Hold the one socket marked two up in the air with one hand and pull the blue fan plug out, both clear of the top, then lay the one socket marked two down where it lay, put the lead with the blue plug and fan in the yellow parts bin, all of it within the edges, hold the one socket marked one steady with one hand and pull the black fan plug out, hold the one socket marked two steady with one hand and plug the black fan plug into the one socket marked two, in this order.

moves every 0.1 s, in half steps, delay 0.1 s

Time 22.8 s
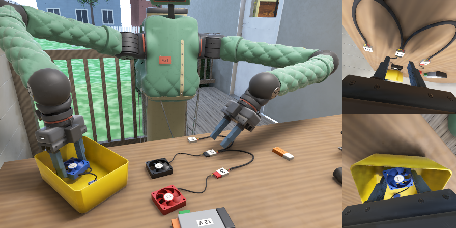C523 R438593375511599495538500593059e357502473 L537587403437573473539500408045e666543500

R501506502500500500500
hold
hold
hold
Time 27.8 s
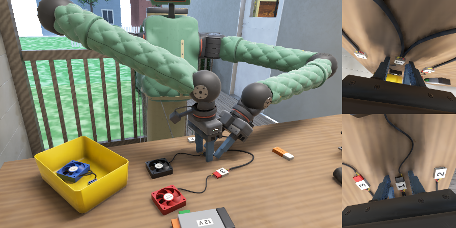C523 R527596398508600504460500591045e414499445 L532595401438573472541500409045e663546496

R501500502500500500460 L501500502500500500460
R499500502500500500460 L501500502500500500460
R499500502500500500474 L498500501500500500472
hold
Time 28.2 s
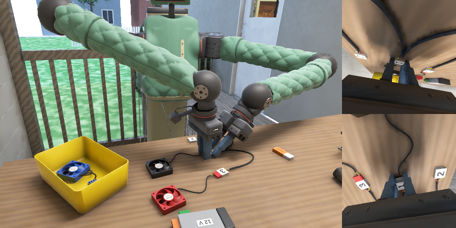C523 R527596398508600504460500592020e414499445 L533595401438573472541500409023e663546496

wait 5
R491500498498500501500 L499498502501500498500
R486498496499498502500
R481500493499492502500 L499498502501500498500
R483500490499488502500
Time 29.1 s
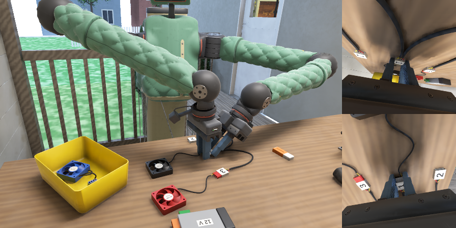C523 R526596398508600504457500590020e414500445 L531595400438574472541500409023e662545495

R483500492497506503500
R484500496497522503500
R486500496499504502500 L510498505
R488500493499484504500e508502498
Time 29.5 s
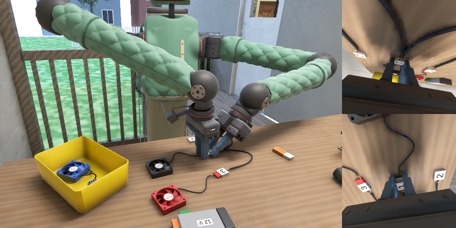C523 R526596398508600504460500592020e413500445 L531595400438573472541500409023e662546495

R488500493497498505500
R487500498497518503500
R488500495499504502500
R490500493499484502500
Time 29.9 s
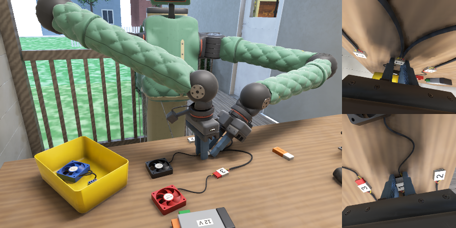C523 R525596397508600504458500591020e413499445 L531595400438573472541500409023e662546495

R488500495497498503500
R487500498497518505500
R488500495499504504500
R490500493499484502500
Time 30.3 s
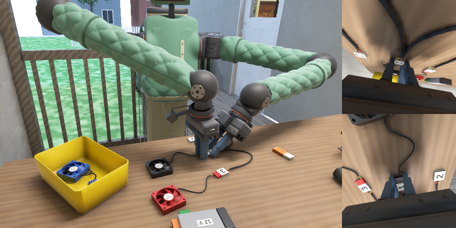C523 R525596397507600504460500592020e413499445 L531595400438573473541500409023e662546495

R488502495499498502500
R487500498497518503500
R489498497497504503500
R493498496499482502500
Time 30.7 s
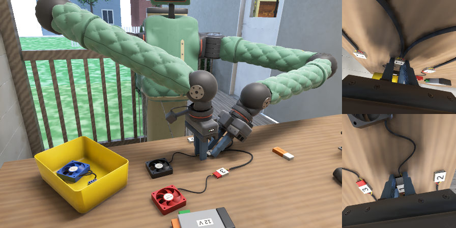C523 R524596397506600502461500592020e412499445 L532595401439574473541500409023e662545496

R495502497502490499500
R494502500501506496500 L498500501499500502500
R494498502501508496500
L499500502
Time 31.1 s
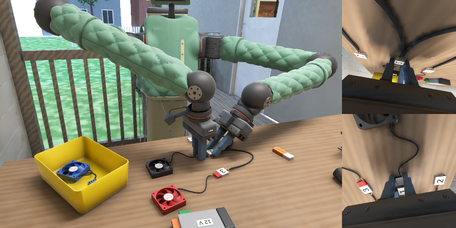C523 R523596396508600503459500591020e411500445 L532595401438573473541500409023e663546496

R501500502500502500500
hold
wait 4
L497498503
hold
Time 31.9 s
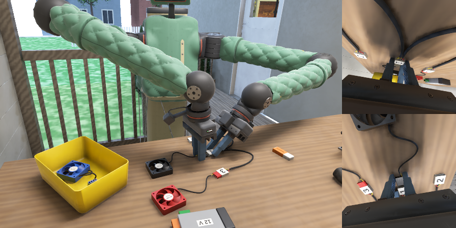C523 R523596396508600503460500591020e411500445 L532595401438573473541500409023e663546496

hold
hold
L498500501500500500522
hold
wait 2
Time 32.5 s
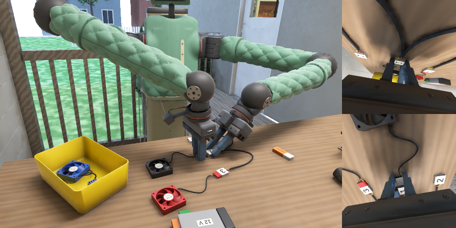C523 R523596396508600503460500591020e411500445 L532595401438573473541500409039e663546496

hold
hold
R493492506 L501490502
R487482514 L505476505
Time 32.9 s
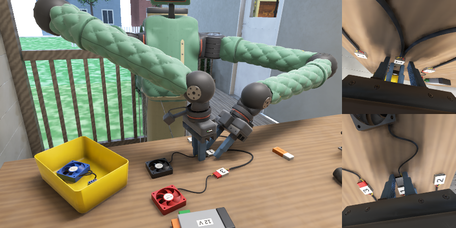C523 R522595397508600503460500591020e410499446 L532593401438573473541500409045e663545496

R474476532500502500500 L500464521
R459476553500506500500e456474521 L488462547500504500500e511480509
R446484567500510500500 L474470570500510500500e512482511
R443500570500512500500 L465488583500512500500
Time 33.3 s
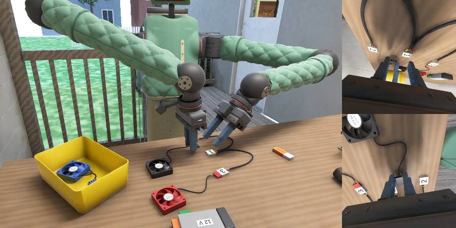C523 R515591407508600502464501593020e400493451 L530587410437573475538500407045e665541499

R453516559502510501500 L465502574500510500500
R466520541 L473502558500506500500
R482518524 L483500536500504500500
R493510510
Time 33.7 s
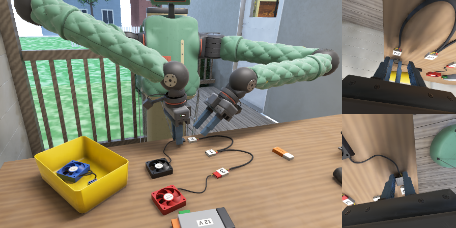C523 R507595416508600503468500595020e393493454 L524587422436573478533500406045e667542500

hold
hold
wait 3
R501498502
hold
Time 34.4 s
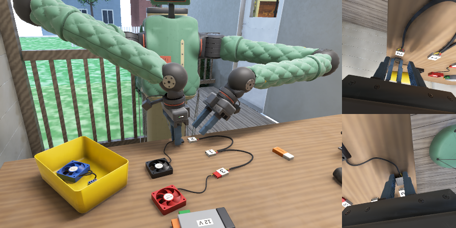C523 R507595416508600503468500595020e392493454 L524587422436573478532500405045e666542500

L501500502
hold
hold
R501498502 L489510499
R502498501 L478520496e484504482
